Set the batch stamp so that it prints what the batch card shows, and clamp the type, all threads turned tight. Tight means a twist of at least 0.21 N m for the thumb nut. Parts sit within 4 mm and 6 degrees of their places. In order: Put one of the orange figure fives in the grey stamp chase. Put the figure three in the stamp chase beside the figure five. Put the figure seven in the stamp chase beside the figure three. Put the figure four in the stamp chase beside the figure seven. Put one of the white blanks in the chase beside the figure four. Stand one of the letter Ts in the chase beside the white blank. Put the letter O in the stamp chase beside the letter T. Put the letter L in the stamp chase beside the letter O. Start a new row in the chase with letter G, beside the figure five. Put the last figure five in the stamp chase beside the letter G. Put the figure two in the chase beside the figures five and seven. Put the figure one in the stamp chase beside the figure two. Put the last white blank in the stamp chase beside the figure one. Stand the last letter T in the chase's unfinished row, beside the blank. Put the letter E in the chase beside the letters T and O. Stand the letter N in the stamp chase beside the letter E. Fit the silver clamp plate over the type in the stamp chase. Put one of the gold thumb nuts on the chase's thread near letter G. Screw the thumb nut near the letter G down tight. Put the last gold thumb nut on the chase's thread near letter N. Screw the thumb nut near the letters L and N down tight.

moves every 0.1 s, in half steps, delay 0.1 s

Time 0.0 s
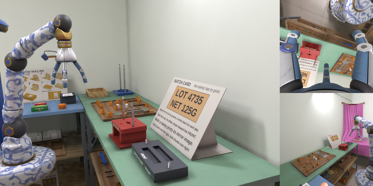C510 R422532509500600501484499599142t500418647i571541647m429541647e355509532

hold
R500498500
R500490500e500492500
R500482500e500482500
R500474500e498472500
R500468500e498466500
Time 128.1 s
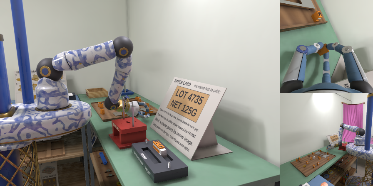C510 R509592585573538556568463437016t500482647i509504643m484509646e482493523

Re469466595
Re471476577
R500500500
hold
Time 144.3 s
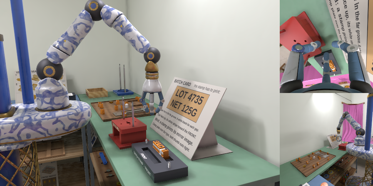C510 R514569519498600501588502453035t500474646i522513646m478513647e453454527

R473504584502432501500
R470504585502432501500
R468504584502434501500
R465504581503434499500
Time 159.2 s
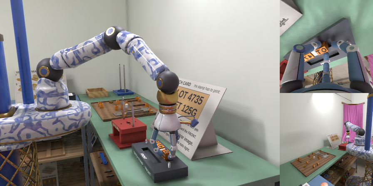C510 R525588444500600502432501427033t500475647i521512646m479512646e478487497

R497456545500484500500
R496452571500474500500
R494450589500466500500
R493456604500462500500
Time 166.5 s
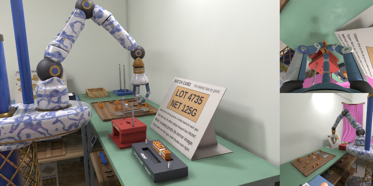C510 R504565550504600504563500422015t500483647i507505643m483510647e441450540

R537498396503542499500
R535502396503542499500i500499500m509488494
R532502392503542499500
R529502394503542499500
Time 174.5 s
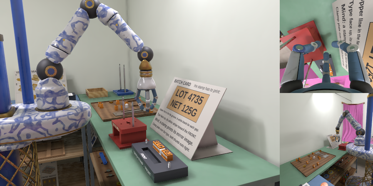C510 R509568528501600500591499459035t500475647i522513646m478512646e448451531

R493504538502476501500
R495502520
R498500506500496500500
R500498500500500500500
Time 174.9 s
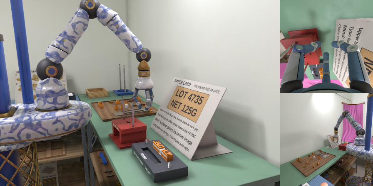C510 R507569537500600500597500477035t500475647i522513646m478512646e447451533

hold
hold
hold
B500505500
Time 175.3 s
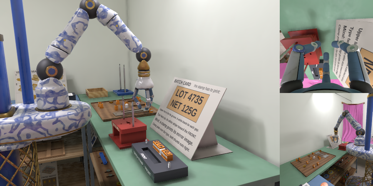C510 R507569537500600500597500477035t500475647i522513646m478512646e447451533

B500514500
B500523500
B500531500
R500500500 B500539500
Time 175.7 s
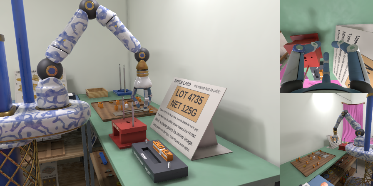C510 R505569544500600501597500477035t500475647i522513646m478512646e445451539

B500544500
B500547500
B500548500
B501548499
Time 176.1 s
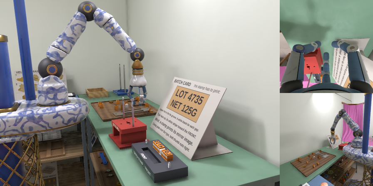C510 R498569562500600500597500477035t500475647i522513646m478512646e439451556

B501545499
B500539500
B500531500
B500523500
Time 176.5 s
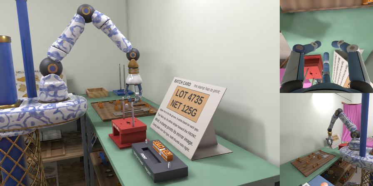C510 R493569579500600500597500477035t500475647i522513646m478512646e433451574

B500514500
hold
hold
hold
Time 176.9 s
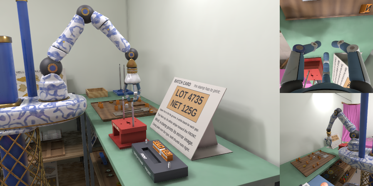C510 R491569584500600500597500477035t500475647i522513646m478512646e431451580

hold
hold
hold
R504502514500492500500
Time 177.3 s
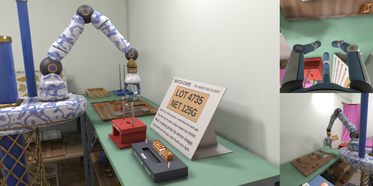C510 R491569584500600500597500477035t500475647i522513646m478512646e431451580

R508506532500484500500
R515512554500472500500
R519516572500460500500
R523518585500454500500
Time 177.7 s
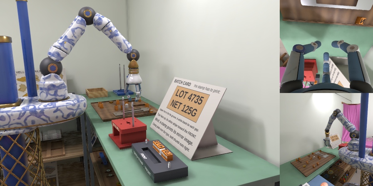C510 R493571592500600500600500493035t500475647i522513646m478512646e433453583

R523518591500452500500
R524518593501450498500
R524520593501450498500
R524520593502450501500
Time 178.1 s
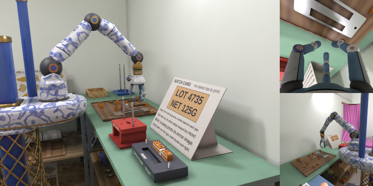C510 R499575612500600500596500529035t500475647i522513646m478512646e438460590

R526520594502450501500
R526518594501450498500
R524518593501450498500
R524520593503450499500
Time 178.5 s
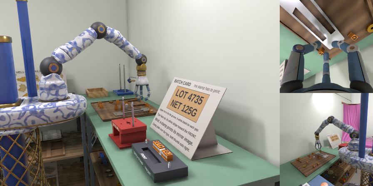C510 R505580635499600499575501566035t500475647i522513646m478512646e445475600

R526520590503452499500
R523516580503458499500
R517514565501464498500
R513510547501474498500
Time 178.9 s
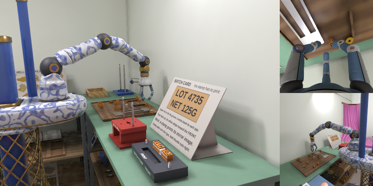C510 R509583653499600499549501587035t500475647i522513646m478512646e450490607

R510506531503484499500
R505504517
R501500504501498498500
hold
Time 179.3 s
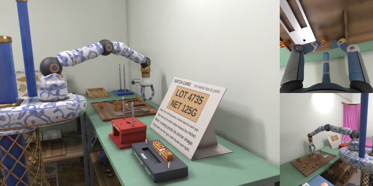C510 R510585657500600500543500590035t500475647i522513646m478512646e451496609

R500500500500500500500
hold
R501500498
R501500498
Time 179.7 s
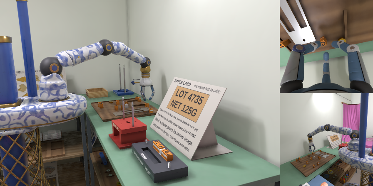C510 R510585657500600500543500590035t500475647i522513646m478512646e450495609

R499512497
R497524497
R497530497
R498530499
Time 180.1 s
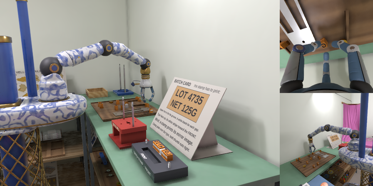C510 R510588656500600500543500590035t500475647i522513646m478512646e451496609

R500528500
R500522500
R500512500
R500504500
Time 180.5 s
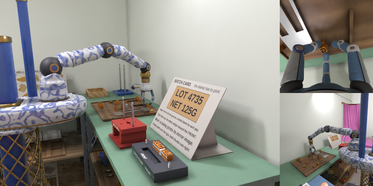C510 R510594656500600500543500590035t500475647i522513646m478512646e451500609

hold
Rt500504500i498499500m502499500
Rt500509500i493496500m507496500
Rt500513500i490494500m510495500
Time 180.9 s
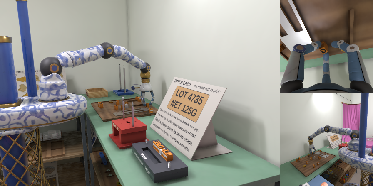C510 R510594656500600500543500590029t500479647i520511646m480511647e451500609

Rt500511500i490494500m511494500
Rt500502498i499500499m502498498
Rt500504496i498499497m506494495
Rt500507494i495497495m510491492
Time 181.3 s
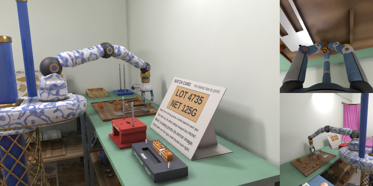C510 R510594656500600500543500590019t500483648i513507646m483512648e451500609

hold
Rt500509496i495497497m509490495
hold
Rm507489496
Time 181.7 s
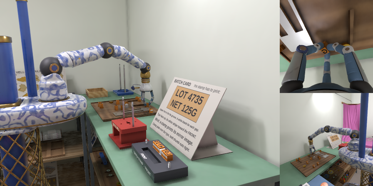C510 R510594656500600500543500590015t500483646i509505642m485512646e451500609

hold
hold
R500480500i498499500m508488495
R500460500
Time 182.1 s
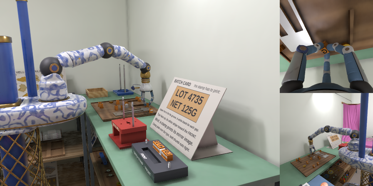C510 R510592656500600500543500590015t500483646i508505642m485511646e451499609

R499448497
R499446491500504500500
R499456468500516500500
R499468442500530500500m508488494
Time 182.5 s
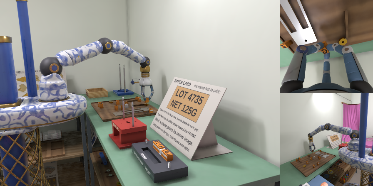C510 R510582653500600500547500588015t500483646i508505643m484511647e450490607

R499472419502542501500
R498472404503550499500
R497470399503554499500
R497470399500554500500
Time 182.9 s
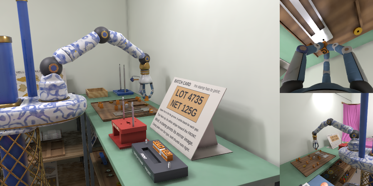C510 R510577637502600502572497570015t500483646i508505643m484510646e448478600

R498470397501552503500
R498472397502552501500i499500499m507487494
R498472397502554501500
R497470399502554501500
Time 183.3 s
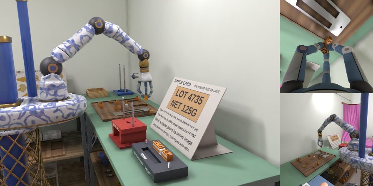C510 R509570612503600503595496531015t500483646i508505642m483509647e443463587

R497470401501552503500
R497470399501552503500
R500472398502552501500i499499500m510490494
R499472400502552501500e484478473
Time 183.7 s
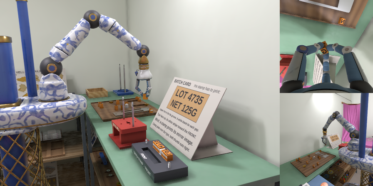C510 R509564590504600504600497491015t500483646i507505642m482509647e439456579

R497470399502552501500
R497472399504554501500
R498472397504554501500
R500472398503552503500
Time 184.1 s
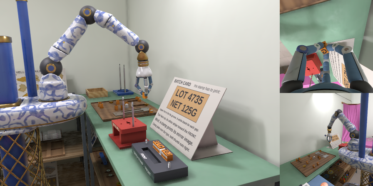C510 R508557568505600506588498453015t500483646i507505643m483509647e436453572

R497474399503552503500
R497478399504554501500
R497480399504554501500
R498480397501554503500
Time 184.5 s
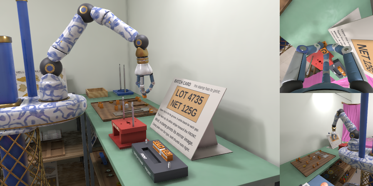C510 R508553549506600507566501425015t500483646i507505643m483509647e436452567

R498480397503554503500
R498480397504552501500
R498480397504552501500
R497480399504554501500
